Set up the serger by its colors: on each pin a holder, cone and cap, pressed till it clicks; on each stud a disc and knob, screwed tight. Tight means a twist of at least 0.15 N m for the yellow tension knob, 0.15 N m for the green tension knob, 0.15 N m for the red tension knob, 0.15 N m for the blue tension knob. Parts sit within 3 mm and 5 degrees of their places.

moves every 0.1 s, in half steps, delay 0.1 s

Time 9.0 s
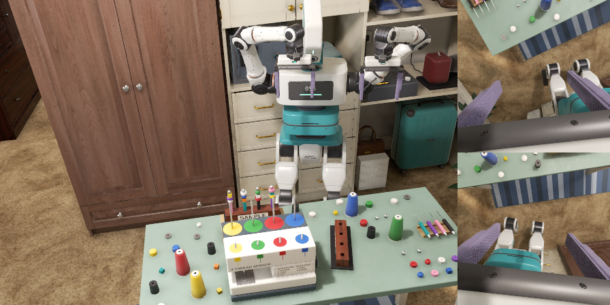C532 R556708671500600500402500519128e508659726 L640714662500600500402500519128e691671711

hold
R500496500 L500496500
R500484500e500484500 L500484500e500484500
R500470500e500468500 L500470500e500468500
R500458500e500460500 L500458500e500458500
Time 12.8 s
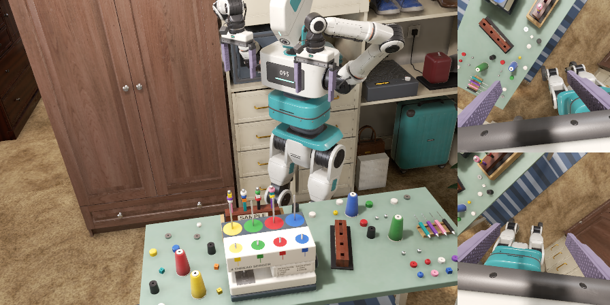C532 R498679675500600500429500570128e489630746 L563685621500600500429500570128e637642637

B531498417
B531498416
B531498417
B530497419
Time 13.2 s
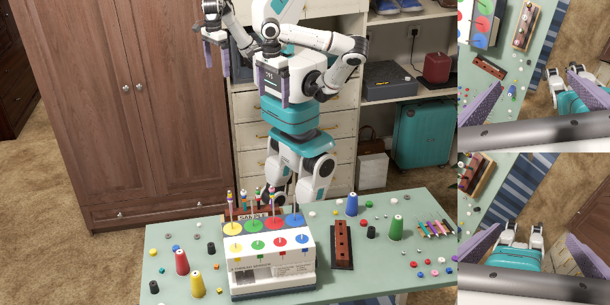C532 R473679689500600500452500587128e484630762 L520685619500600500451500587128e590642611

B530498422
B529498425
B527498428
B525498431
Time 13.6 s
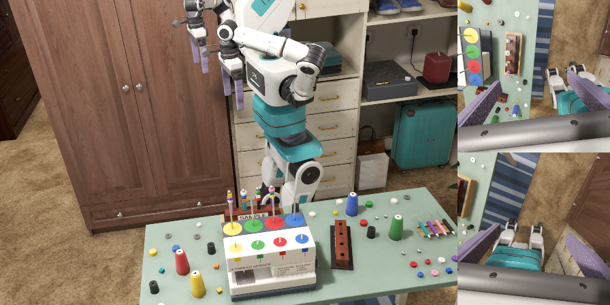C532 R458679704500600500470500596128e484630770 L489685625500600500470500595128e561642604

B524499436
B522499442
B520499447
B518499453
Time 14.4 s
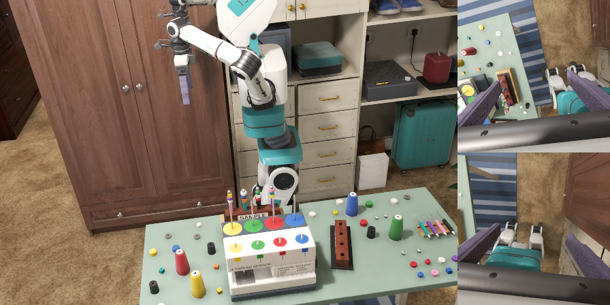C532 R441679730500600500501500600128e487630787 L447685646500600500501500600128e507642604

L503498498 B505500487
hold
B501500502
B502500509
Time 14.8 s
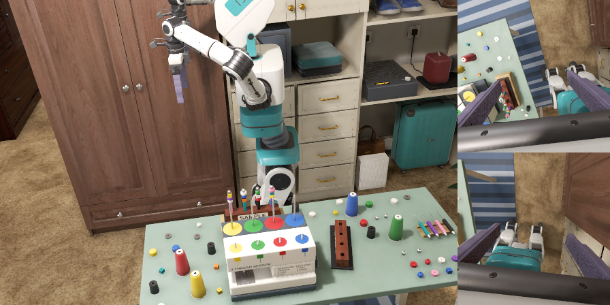C532 R440679733500600500504500600128e488630788 L444685648500600500504500600128e500642605

B505500515
B507500521
R496500498 L499502498 B509500527
B510500533
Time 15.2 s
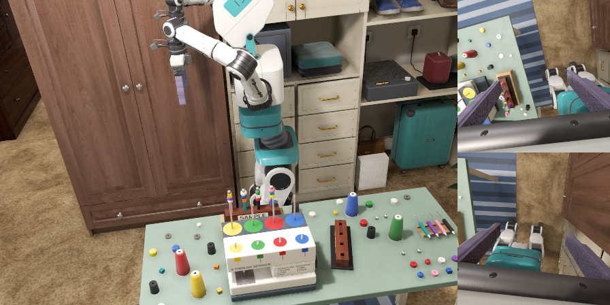C532 R437679728500600500499500600128e483630786 L445685644500600500499500600128e503642604

B512501539
B514501544
L499500498 B516501550
B518500555
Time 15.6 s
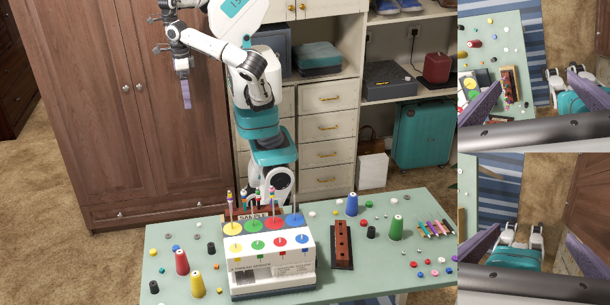C532 R431679716500600500486500599128e470630780 L449685633500600500486500599128e511642601

R502500499 B519501560
B520501564
B521502568
B522502571
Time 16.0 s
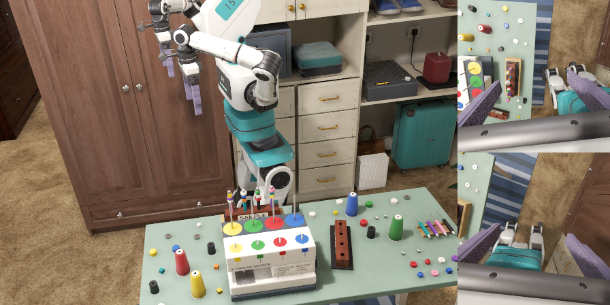C532 R423679694500600500466500594128e446630763 L459685617500600500466500594128e527642598

B524502575
L502500499 B525501578
R499500498 B525501580
B525502581
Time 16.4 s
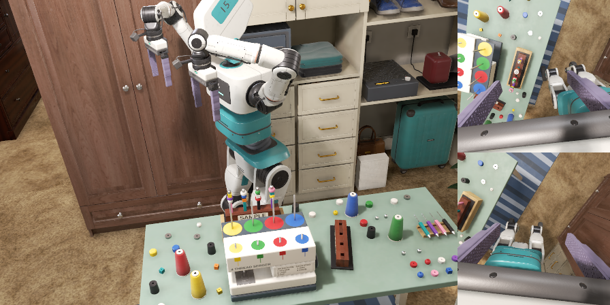C532 R420679671500600500447500585128e431630747 L471685603500600500447500585128e540642599

B526502583
B526502584
B527502585
B527502585
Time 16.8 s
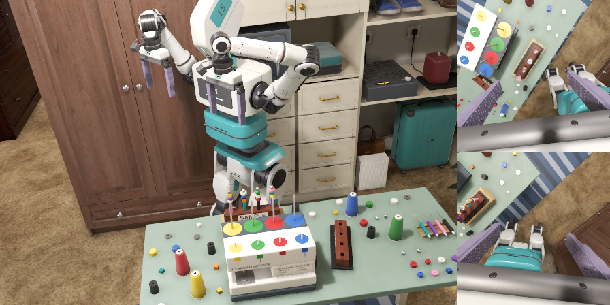C532 R424679644500600500427500569128e414630719 L490685591500600500427500569128e557642604

B526502584
B526502583
B526502581
B525502579
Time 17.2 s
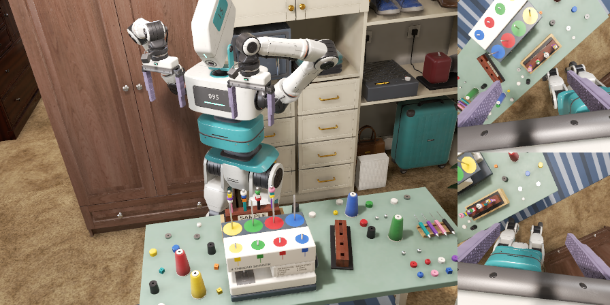C532 R434679617500600500412500548128e406630688 L511685583500600500412500548128e573642613

B524502577
B523502574
B522502571
B521501567
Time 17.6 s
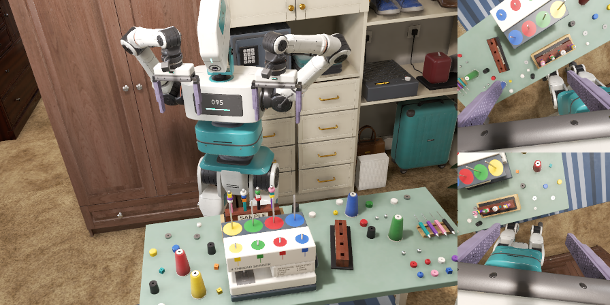C532 R448679596500600500404500527128e405630658 L532685581500600500404500526128e586642624

B520501563
B519501559
B517501554
L500500500 B515500549
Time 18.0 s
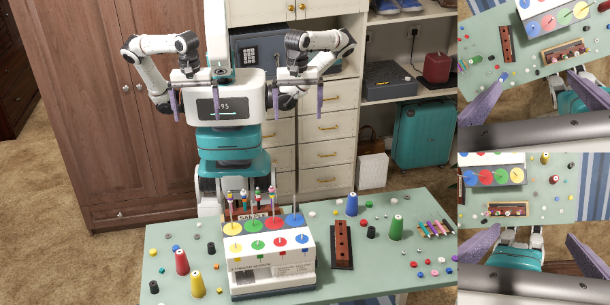C532 R465679581500600500400500506128e411630629 L550685583500600500400500506128e595642639

R498500501 B513500543
B512501537
B510501532
B508500526
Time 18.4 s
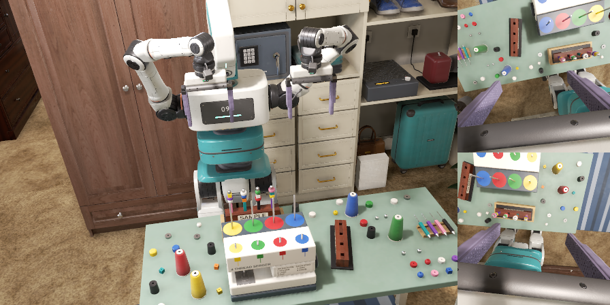C532 R476679574500600500400500494128e416630615 L560685586500600500400500494128e598642646

L500500500 B506500520
L497500499 B504500513
R498500501 L497500499 B502500507
hold
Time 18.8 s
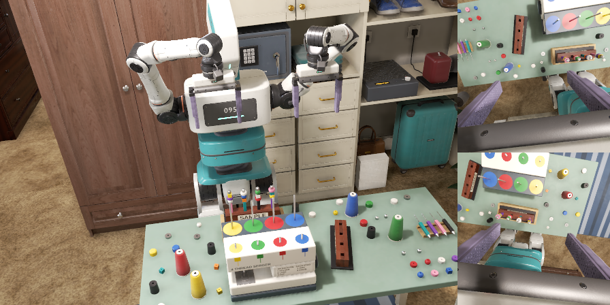C532 R480679572500600500401500490128e419630611 L564685587500600500401500490128e599642649

hold
hold
hold
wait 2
L504500500498498501500
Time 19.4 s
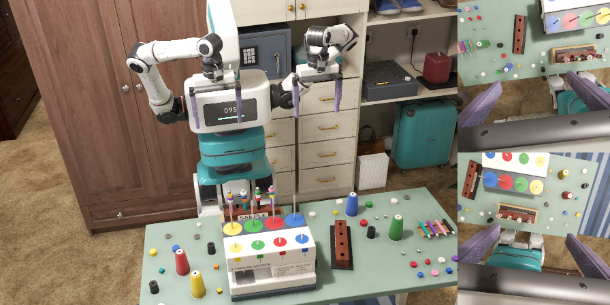C532 R480679572500600500401500490128e419630611 L563685588500600500401500490128e598642649

L515498498498494501500
L527496497497490502500
L537496495495486503500e509506522
L547498496492482503500e512508530
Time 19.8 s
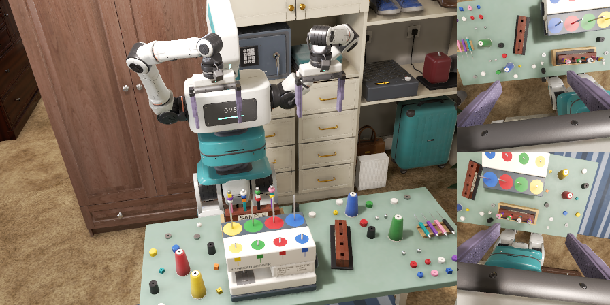C532 R480679572500600500401500490128e419630611 L567684587499600498401498484128e600643652

L557498497490480504500e519514533
L566498499490476506500e522520536
L575502500491472508500e523526537
L582508503491470508500e525530539
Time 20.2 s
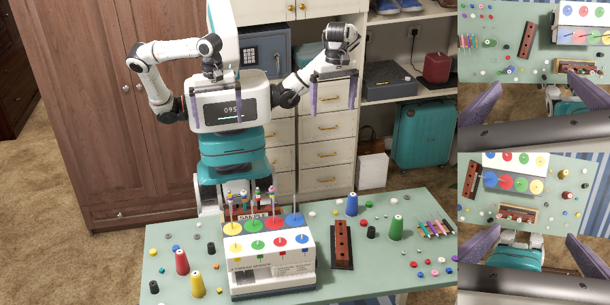C532 R480679572500600500401500490128e419630610 L579684587496600492405494471128e604646658

L589514506491470508500e526536541
L594522510490468511500e528542541
L595532511491468513500e529548538
L593542512494468513500e529552534
